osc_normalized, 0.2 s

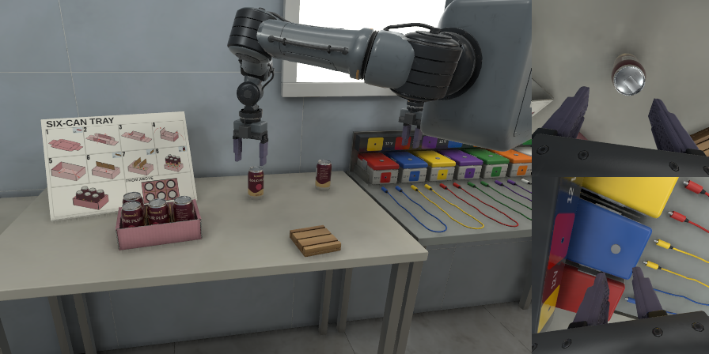R 339 -342 149, 0 0 -100, -100 -2 0, 32. L 573 213 141, 0 0 -100, -92 -40 0, 78. Base. Camera -292 895 511, 70 -61 -36, -65 -76 2

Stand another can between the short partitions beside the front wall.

[0.000, 0.000, 0.000, 0.000, 0.000, 0.000, 0.32, -0.005, -0.096, -0.008, 0.001, 0.001, 0.092, -0.66, 0.000, 0.000, 0.000]
